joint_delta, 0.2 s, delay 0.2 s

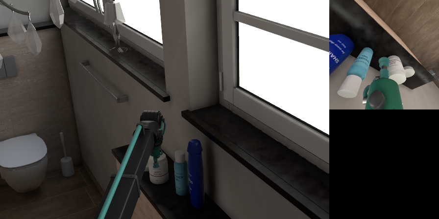R joints -7 99 213 212 0 -99 -2, 936 114 132, 0 0 -100, -17 99 0, 40. Torso joints 690. Camera -444 -495 1040, 85 34 -41, 34 -94 -7

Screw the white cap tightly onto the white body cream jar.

R458499526526500501180500
